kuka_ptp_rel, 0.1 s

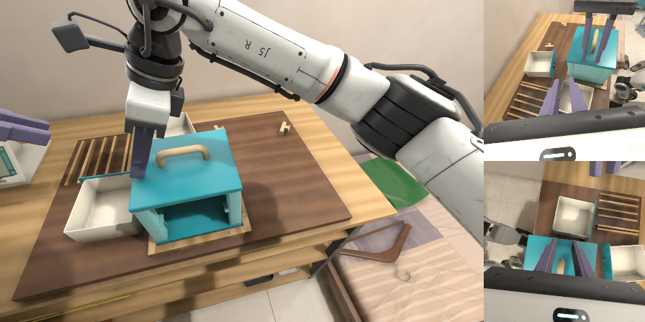R joints 87 -5 -68 76 -89 88 -22, 406 183 203, -9 41 -91, 97 22 0, 34. L joints 111 95 -90 113 -57 73 -34, 418 326 266, 41 -58 -70, -82 -57 0, 20. Torso joints 298. Base. Camera 149 -1 486, 67 -1 -74, -1 -100 0

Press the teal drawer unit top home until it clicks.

R: PTP_REL {A1 -0.41, A2 2.85, A3 0.53, A4 2.28, A5 0.64, A6 0.67, A7 -0.47}
L: PTP_REL {A1 -0.02, A2 -0.08, A3 -0.01, A4 0.00, A5 -0.04, A6 -0.03, A7 0.07}
